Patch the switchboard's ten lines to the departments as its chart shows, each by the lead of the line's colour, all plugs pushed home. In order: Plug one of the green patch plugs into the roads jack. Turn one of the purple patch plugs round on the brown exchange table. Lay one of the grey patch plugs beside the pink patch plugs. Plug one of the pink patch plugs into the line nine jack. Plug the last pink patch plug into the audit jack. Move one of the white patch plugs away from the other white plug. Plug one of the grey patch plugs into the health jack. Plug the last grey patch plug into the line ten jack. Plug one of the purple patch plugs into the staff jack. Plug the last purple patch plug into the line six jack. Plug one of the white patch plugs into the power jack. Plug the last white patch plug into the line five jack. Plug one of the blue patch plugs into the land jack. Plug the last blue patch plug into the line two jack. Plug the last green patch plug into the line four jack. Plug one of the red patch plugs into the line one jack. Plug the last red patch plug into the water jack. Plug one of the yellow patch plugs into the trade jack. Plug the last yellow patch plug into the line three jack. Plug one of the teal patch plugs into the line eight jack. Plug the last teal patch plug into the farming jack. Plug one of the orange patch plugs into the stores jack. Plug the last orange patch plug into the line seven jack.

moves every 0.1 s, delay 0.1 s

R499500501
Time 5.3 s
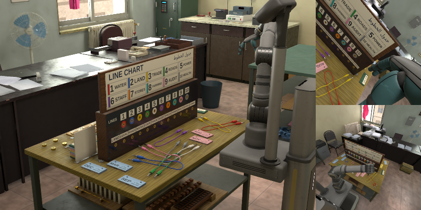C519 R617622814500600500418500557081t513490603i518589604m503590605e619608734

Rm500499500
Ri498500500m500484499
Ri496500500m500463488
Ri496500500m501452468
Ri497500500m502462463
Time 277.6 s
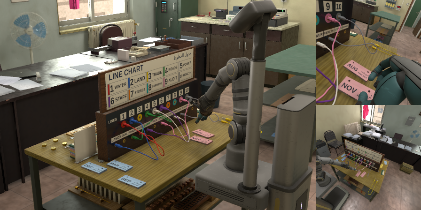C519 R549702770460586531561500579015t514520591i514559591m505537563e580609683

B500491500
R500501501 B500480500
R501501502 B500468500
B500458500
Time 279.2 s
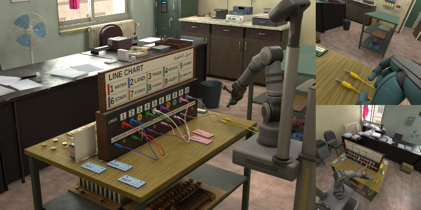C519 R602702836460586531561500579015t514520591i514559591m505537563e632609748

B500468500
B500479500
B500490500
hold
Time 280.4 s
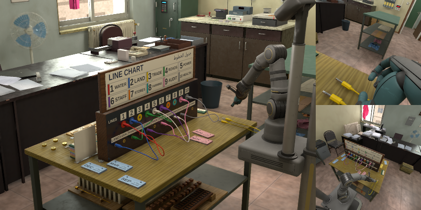C519 R606708844460586531561500579015t514520591i514559591m505537563e637611761

R491541511
R491543512500498500500
R492541512
R494535511500499500500
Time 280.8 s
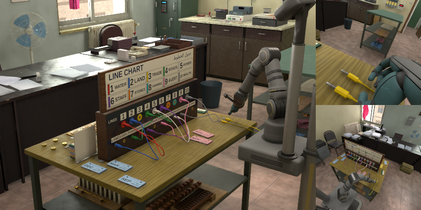C519 R603723848459586530559500581015t514520591i514559591m505537563e634618776

R495527510
R497518508
R498512505
hold
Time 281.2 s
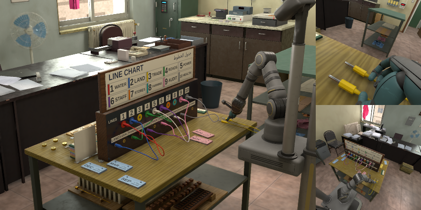C519 R602731851459586529559500581015t514520591i514559591m505537563e632624783

R500502501
hold
hold
R494502503
R488505506500499499500
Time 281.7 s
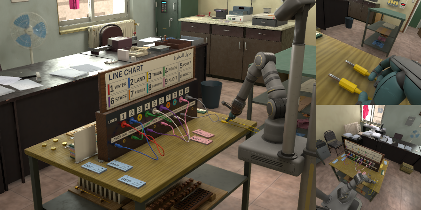C519 R601731851459586530559500581015t514520591i514559591m505537563e632625784

R484509508
R486511508
R491511506
R497510505
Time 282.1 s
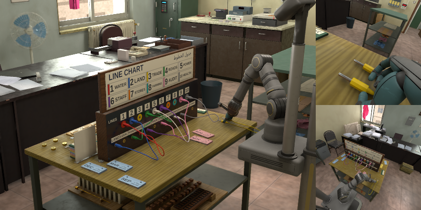C519 R596735854460587529558500581015t514520591i514559591m505537563e629629787

R500507504
R502504504e504505505
hold
R501501501
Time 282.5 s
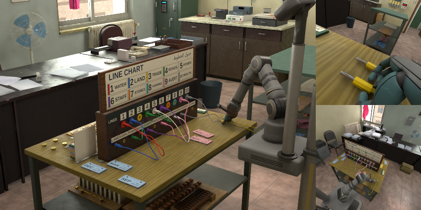C519 R597737855460587529558500581015t514520591i514559591m505537563e630631789

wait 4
R500499500
hold
hold
hold
Rt500502500i500498501
Rt500504500i500496501
Rt501504500i501495500
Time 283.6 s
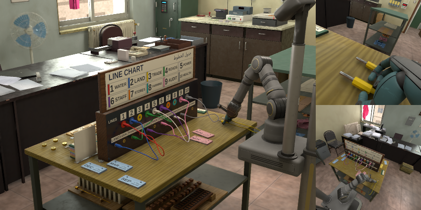C519 R597737855460587529558500581013t514522591i514557592m505537563e630631789

Rt501503500i501495500
Rt501502500i501494500
Rt500502500i500495500
Rt500502500i500495500
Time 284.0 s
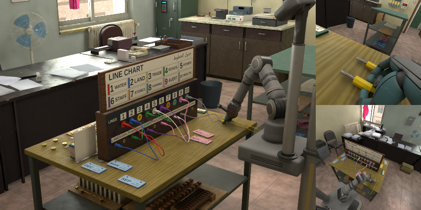C519 R597737855460587529558500581006t515525591i515551592m505537563e630631789

Rt500500499i500498500
Rt501509495i502490494m500500499
Rt502519488i504481486m500500497
Rt504526482i506476479
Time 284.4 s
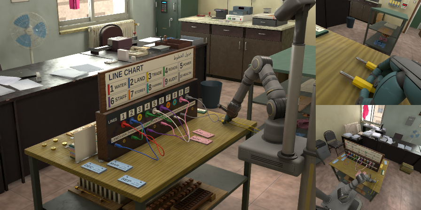C519 R597737855460587529558500581003t515527589i516548591m505537561e630631789

R500496500500501500500t503525484i505478481m500500497
R499492499t504526483i506476480m501500497
R498483499500502501500
R496474499500503501500m500500497
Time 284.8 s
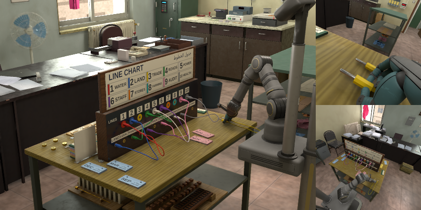C519 R596734855460587530559500581002t515528589i515549591m506537558e630629788

R495460499501504502500
R495451500502505502500
R495450501503505502500m500500498
R495456502502504502500
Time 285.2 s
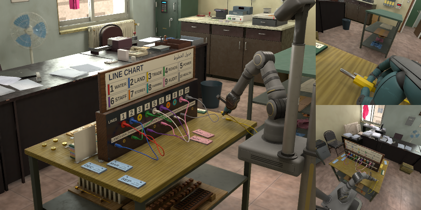C519 R595719855459585534564500577002t515528590i515549591m505537555e630621778

R496461502502504502500
R497463503502503503500m500501498
R496463503503503503500
R496463503503503502500
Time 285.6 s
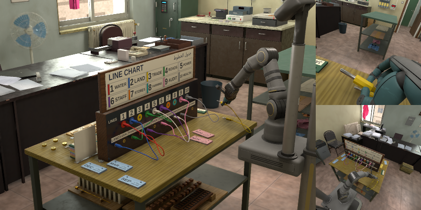C519 R593705856458583538567500574002t515528590i515549591m505538553e632616770

R496462503502504502500
R496462503502504502500
R497462503502504503500
R496462503503503503500
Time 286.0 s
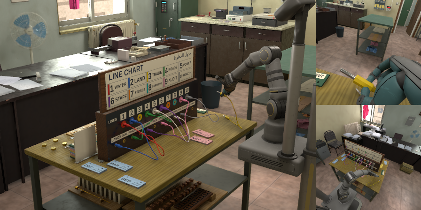C519 R592691857458580542570499571002t515528590i515549591m505538553e634612764

R497462503503503503500
R497462503503503502500
R497462503502503502500
R496462503502503502500
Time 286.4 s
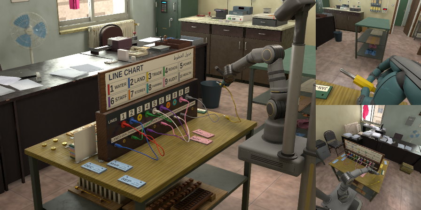C519 R591678858457577547573499568002t515528590i515549591m505538553e635611759

R496462503503503503500
R497463502503502503500
R497463502503502503500
R498464501503501503500
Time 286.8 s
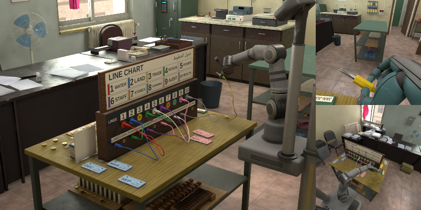C519 R590664859456574551575500566002t515528590i515549591m505538553e636609755

R497464501503501503500
R497464501503501503500
R497464501504500503500
R497464501504500503500
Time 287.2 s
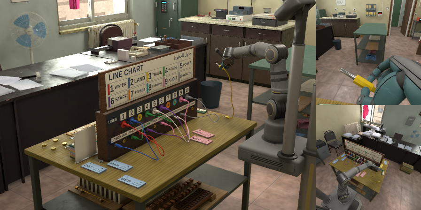C519 R589651859454570554576500565002t515528590i515549591m505538553e637609752

R498464501504500503500
R498464500504500503500
R498465500504499504500
R498465500504499504500
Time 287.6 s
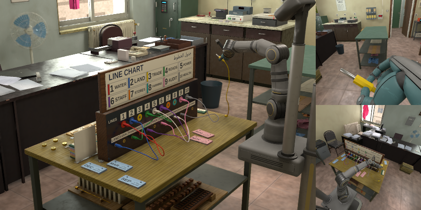C519 R588638859451566557576500566002t515528590i515549591m505538553e638608750

R499465501503499503500
R498465501503499503500
R498465501504499503500
R498465500504500503500
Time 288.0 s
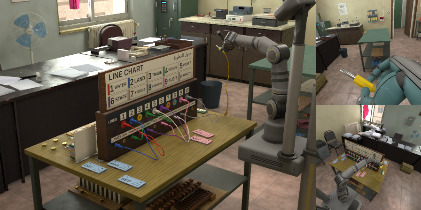C519 R587625859447561559575500567002t515528590i515549591m505538553e638608749

R498465500504500503500
R497463500504500504500
R495457498505499504500
R493451493505499504500
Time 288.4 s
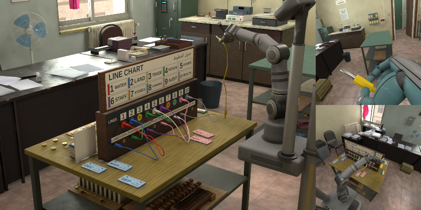C519 R586612859445556562575500567002t515528590i515549591m505538553e638608750

R488453486504498504500
R484459479503498503500
R479470472502498502500
R476477467502498501500
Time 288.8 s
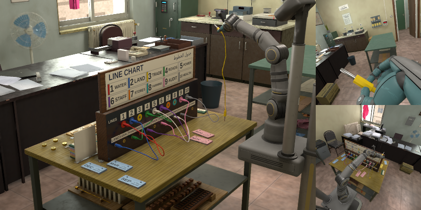C519 R581596852441551563573500568002t515528590i515549591m505538553e637608750

R474483464501498500500
R474485463500497500500
R474486462
R475486463500498500500
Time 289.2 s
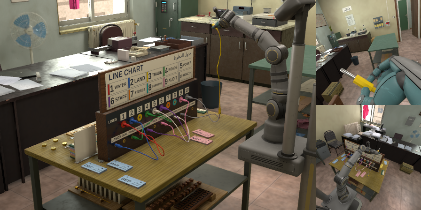C519 R571591838439550562571500570002t515528590i515549591m505538553e636608748

R477487467500498500500
R480489473
R486492481
R490495488500499500500
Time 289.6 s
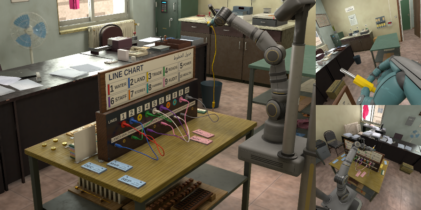C519 R564586827438550561570500572002t515528590i515549591m505538553e633609748

R495497494
hold
hold
R500500501
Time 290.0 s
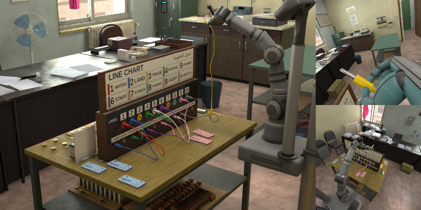C519 R563586826438550560569499572002t515528590i515549591m505538553e633609749

R500500501499500500500
hold
hold
hold
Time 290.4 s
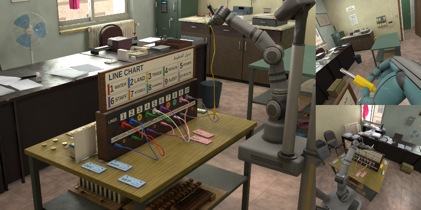C519 R563586826438550560569500572002t515528590i515549591m505538553e633609749

B500502500
B500509500
B500520500
B501533500
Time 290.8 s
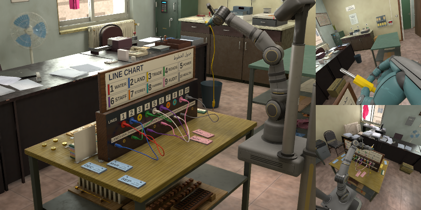C519 R561586824438550560569500572002t515528590i515549591m505538553e630609746

B501544500
B501553500
B501560500
B501565500
